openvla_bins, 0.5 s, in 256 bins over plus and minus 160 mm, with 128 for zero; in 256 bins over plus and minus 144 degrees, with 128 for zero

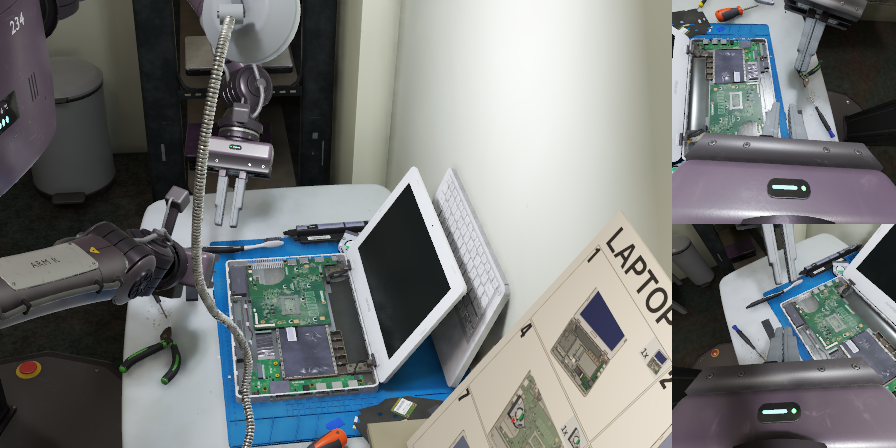R -201 58 1262, 18 5 98, 96 19 -19, 0. L -167 -8 1331, -12 98 -17, -99 -13 -1, 12. Base. Camera 916, 4 -81 -59

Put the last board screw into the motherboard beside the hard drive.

128 102 121 146 131 124 0 119 114 108 110 130 131 27 128 128 128
